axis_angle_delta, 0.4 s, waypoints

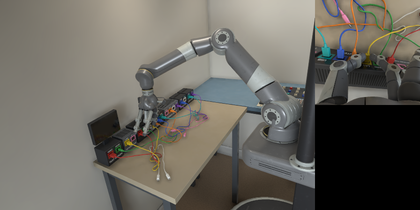R 646 166 68, -1 4 -100, -21 98 4, 8, tips 0 -16 174, 30 126 156, 0 15 177, -30 121 160. Base. Camera -143 940 653, 63 -67 -40, -76 -64 -13

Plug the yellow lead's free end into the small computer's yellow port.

position: 0.6 0.1 0.1; rotation: 0.01 -0.96 -0.27 0.6; gripper: 0.0; thumb: 0.0 2.9 -1.5; index: 0.0 0.0 0.0; middle: 0.0 -4.4 -2.8; ring: 0.0 0.6 -0.6
base: 0.0 0.0 -0.1
